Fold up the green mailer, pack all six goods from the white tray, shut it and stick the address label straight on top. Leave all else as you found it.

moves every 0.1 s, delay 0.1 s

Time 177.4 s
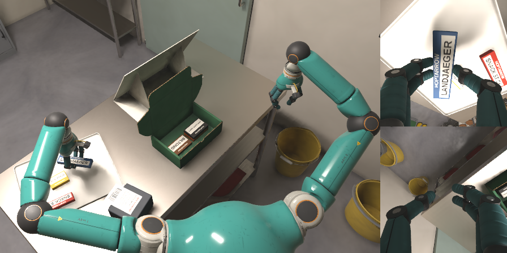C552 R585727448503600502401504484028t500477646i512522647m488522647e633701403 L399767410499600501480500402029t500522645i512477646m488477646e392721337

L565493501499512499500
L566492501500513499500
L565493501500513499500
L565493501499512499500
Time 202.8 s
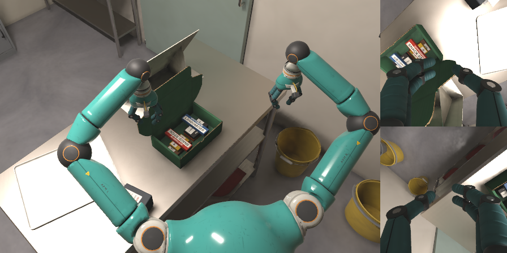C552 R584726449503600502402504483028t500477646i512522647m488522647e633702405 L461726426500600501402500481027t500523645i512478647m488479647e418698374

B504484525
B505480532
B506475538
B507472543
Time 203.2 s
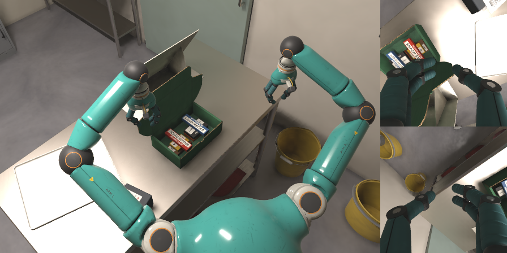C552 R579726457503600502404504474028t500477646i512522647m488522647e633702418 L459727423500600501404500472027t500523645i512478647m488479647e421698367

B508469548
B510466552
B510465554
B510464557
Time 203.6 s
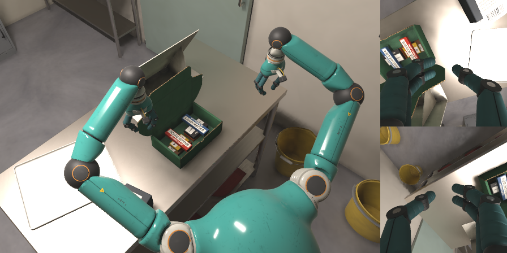C552 R571727469503600502409504459028t500477646i512522647m488522647e629702439 L458726418500600501409500458027t500523645i512478647m488479647e428699356

B511464558
B511464557
B510464556
B510465554
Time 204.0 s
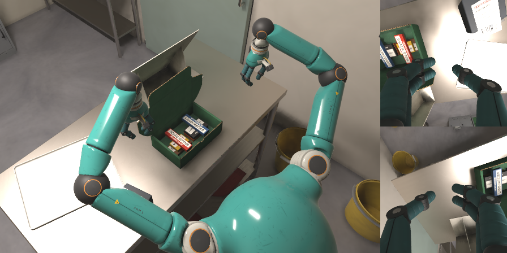C552 R558727482502600503417504444028t500477646i512522647m488522647e621702461 L456727411500600500418500443027t500523645i512478647m488479647e437699345

B509467552
B508470548
B507472543
B507476537
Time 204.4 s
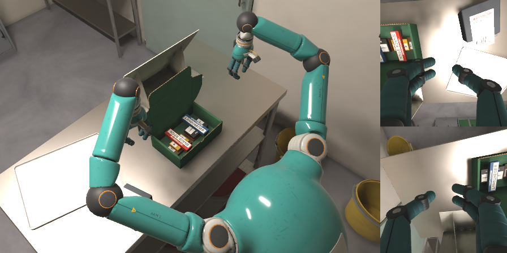C552 R546727490502600503426504433028t500477646i512522647m488522647e612702479 L455727405500600500427500431027t500523645i512478647m488479647e447699337

B505480531
B504484524
B503489518
B502494510
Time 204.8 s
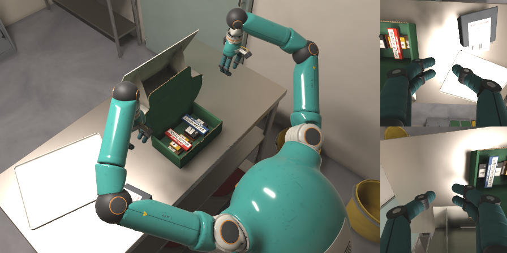C552 R540727494502600503432503427028t500477646i512522647m488522647e605702488 L455726402499600500433500426027t500523645i512478647m488479647e452698334

hold
hold
hold
hold
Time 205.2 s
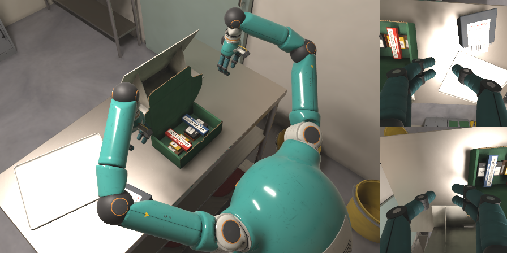C552 R539727494502600503432504427028t500477646i512522647m488522647e605702489 L455726402500600500433500425027t500523645i512478647m488479647e452698334

hold
R483495503498485501500 L503495523500514500500
R468490506497471502500 L505490544500528500500e512489543
R470494506498465503500 L503494541502534501500e511491534
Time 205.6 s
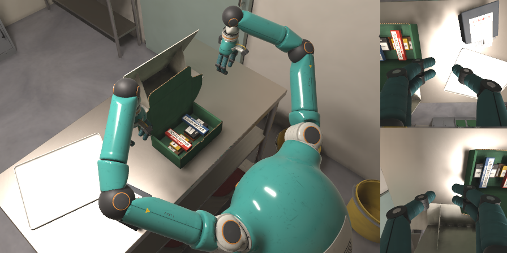C552 R532724495500600501449501414028t500477646i512522647m488522647e598701489 L456724411500600500420500441027t500523645i512478647m488479647e454697343

R480499504499465505500 L500498525505535501500e504499515
R485500500500465506500 L499501516506535501500
R485502499500465506500e495503501 L499502515507535501500
R483504501500465507500 L497503516507535501500
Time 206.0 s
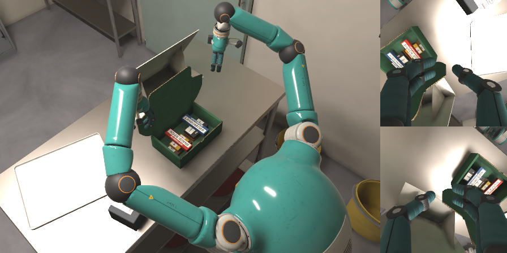C552 R524724496492600498500498400028t500477646i512522647m488522647e593702489 L456724421502600508401502489027t500523645i512478647m488479647e455698349

R483504502500465507500 L497503516506535502500
R484504501500465506500 L498504516506535502500
R484504500500465506500 L498504517506535501500e499508508
R483504500500465507500 L497504517506535501500e500507510
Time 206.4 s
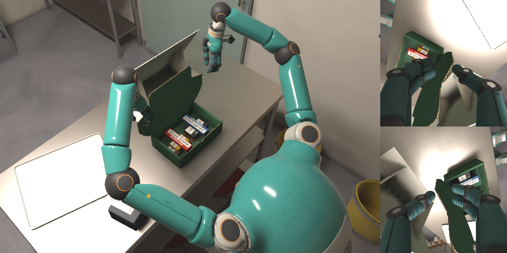C552 R517726496486599492550500413028t500477646i512522647m488522647e589705490 L455726428506599515409500541027t500523645i512478647m488479647e454702353

R484504501500467506500 L497504515506532501500e499509511
R491502501501480504500 L499502509504520500500e499506507
R497500500501493502500 L500501503502508500500e500500502
hold
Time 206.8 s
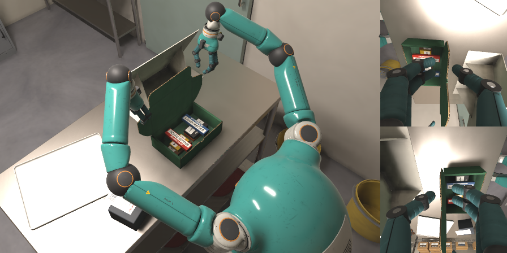C552 R512727496483598487574504433028t500477646i512522647m488522647e586706490 L455727432512598518426497567027t500523645i512478647m488479647e454704356

R500500500500500500500
hold
hold
R499510498 L500510502499500500500
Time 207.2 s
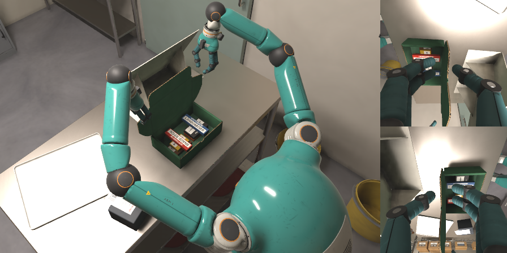C552 R512727496483598487574504433028t500477646i512522647m488522647e586707490 L455727432511598518426496567027t500523645i512478647m488479647e454704355

R498519497 L502519504499501500500
R497523497499499499500 L502523505
R496523497e503506503 L502523505500501500500
R496522497 L502522505500502499500
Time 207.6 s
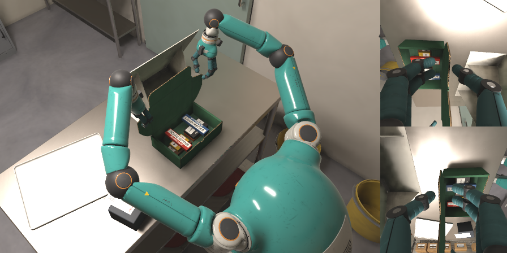C552 R511736495484598486575503434028t500477646i512522647m488522647e587710492 L456736434512598517427497568027t500523645i512478647m488479647e452708356

R497520497 L502520504
R498513498 L501513503
hold
R500500500
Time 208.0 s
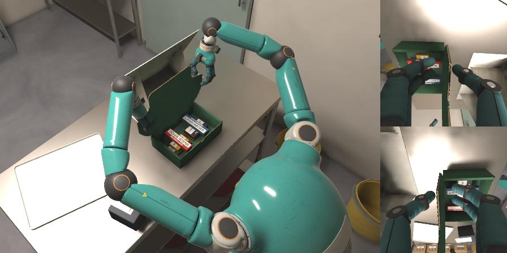C552 R510741494484598486575503434028t500477646i512522647m488522647e588712493 L456742435513598517428498569027t500523645i512478647m488479647e451711356

Rt500504500i500495500m500495500 Lt500496500i500505500m500504500
Rt500505500i500494500m500494500 Lm500505500
Rt500505500 Lt500496500i500505500m500505500
Rt500505500i500494500m500494500 Lt500496500i500505500m500505500
Rt500505500i500494500m500494500 Lt500496500i500505500m500505500
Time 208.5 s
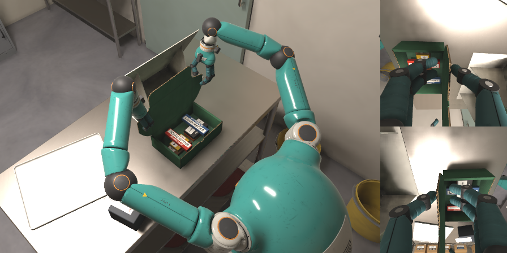C552 R510742494484598486575503434018t500482646i512517647m488517647e588712493 L456741435513598517428498569019t500519645i512483647m488483647e451711356

Rt500505500i500494500m500494500 Lt500496500i500505500m500505500
Rt500505500i500494500m500494500 Lt500496500i500506500m500505500
Rt500503500i500494500m500494500 Lt500496500i500506500m500505500
Rt500499500i500494500m500494500 Lt500496500i500506500m500505500
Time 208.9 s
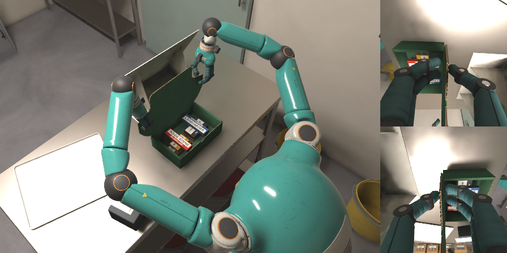C552 R510742494484598486575503434006t500487646i512510647m488510647e588712493 L456741435513598517428498569009t500514645i512489647m488489647e451711356

Rt500502499i500498499m500498499 Lt500496500i500506500m500505500
Rt500508497i500495497m500495497 Lt500501500m500505500
Rt500514495i500492496m500492496 Lt500497499i500502499m500502499
Rt500516493i500489495m500489495 Lt500492496i500506496m500505497
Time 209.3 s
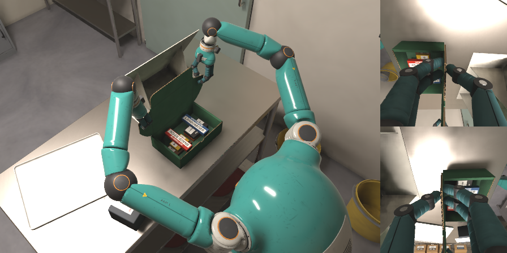C552 R510742494484598486575503434000t500489645i512506646m488506646e588712493 L456741435513598517428498569002t500513646i512494647m488494647e451711356

Lt500485493i500509495m500508495
Ri500489495 Li500509495m500509495
Lt500487494i500510495m500509496
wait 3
R503499497500512500500 L504499497500488500500
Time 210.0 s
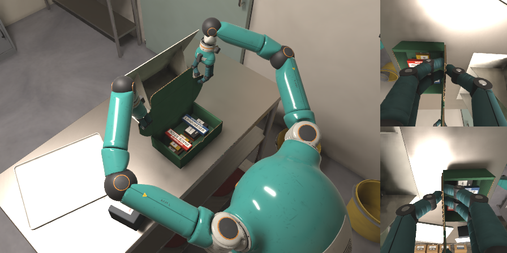C552 R510742494484598486575503434000t500491645i512506646m488506646e588712493 L456742435513598517428498569000t500510644i512495646m488495646e451711356

R505499493499524500500 L508499495500476500500
R507499490499528501500 L511499494501471499500e499491486
R506500490500529501500 L511500495501471499500
R504500489500529500500e512493498 L511500497501471499500
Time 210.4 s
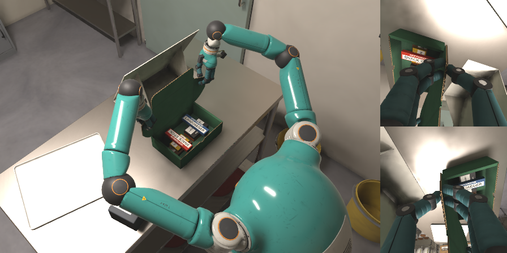C552 R512742491479598493544503410000t500491645i512504646m488507646e594711493 L460742433505598521407497536000t500510644i512496645m488494646e450708350

R502500489499529500500i500492496m500488494e509491497 L512500499500471499500i500507497m500511495
R501499488499529501500 L512499500500471499500
R501499487499530501500 L513499501501471499500
R499499487499530501500 L513499502501471499500
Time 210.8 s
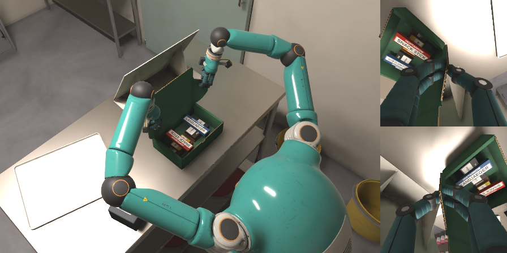C552 R513742487477597502501502400000t500490645i512504646m488506646e598708492 L464742432496597522400498493000t500510645i512496646m488494646e451705349

R498500488499529500500 L512500503501471499500
R496500489499529500500 L512500505501471499500e508489508
R495500489499529500500 L511500506500471499500e510487511
R495499489500529501500 L510500506500471499500e510489513
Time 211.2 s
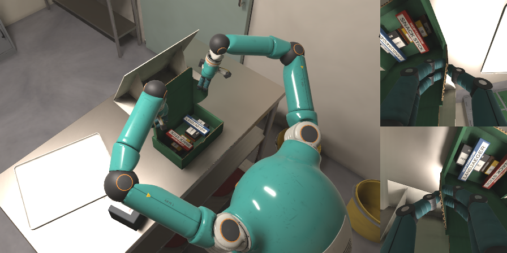C552 R512742482480597510459501409000t500490645i512504646m488506646e595706491 L468742434488597520413499451000t500510645i512496646m488495646e454701353

R494499490500529501500 L510500507501471499500e511490515
R493500491499529500500 L509500508501470499500
R492499492499529500500 L508500508500470499500
R491499492500530501500e483490492 L507500509500471499500
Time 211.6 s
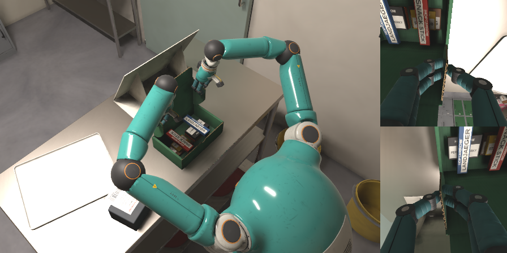C552 R510742479485597517424500435000t500490645i512504646m488506646e588703489 L472742437481597513442500419000t500510645i512496646m488494646e459697359

R491500493500528501500e483489491 L506500510501473499500
R494499496500517500500e489495495 L504500506501483500500
R498499498500506500500
hold
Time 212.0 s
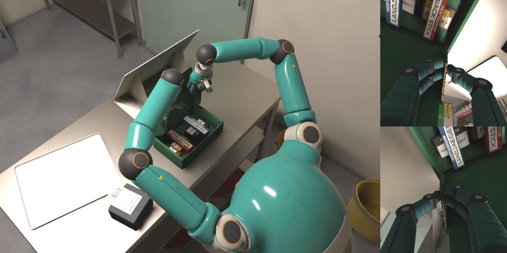C552 R507742477490597521410500457000t500490645i512505646m488506646e583700486 L473742439479597509465501406000t500510645i512496646m488495646e462696364

hold
R503499502500491500500t500507497i500496499m500494498 L499500498500509500500t500493497i500504498m500505497
R505500504500483500500t500500499i500499500m500499500 L497500495500517500500t500499500i500501500m500501500
R506500505500479500500t500498500i500501500m500502500 L495500493500520501500t500502500i500499500m500498500
